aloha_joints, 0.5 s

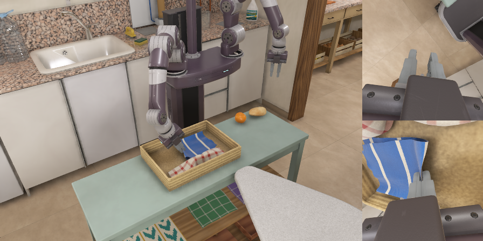R joints 40 46 28 74 26 52 -60, 403 -380 32, 0 44 -90, 0 -90 -44, 4. L joints 19 -7 39 118 0 31 -70, 304 274 163, -1 0 -100, -77 -64 1, 22. Torso joints 756. Base. Camera 1290 -893 844, -72 42 -55, 53 84 -5
[0.337, -0.126, 0.682, 2.056, -0.006, 0.541, -1.214, 0.24, 0.703, 0.811, 0.496, 1.289, 0.447, 0.904, -1.041, 0.04, 0.756, 0.000, 0.000, 0.000]

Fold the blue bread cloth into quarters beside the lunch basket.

[0.337, -0.126, 0.682, 2.056, -0.006, 0.541, -1.213, 0.24, 0.704, 0.812, 0.495, 1.288, 0.445, 0.905, -1.039, 0.25, 0.756, 0.000, 0.000, 0.000]
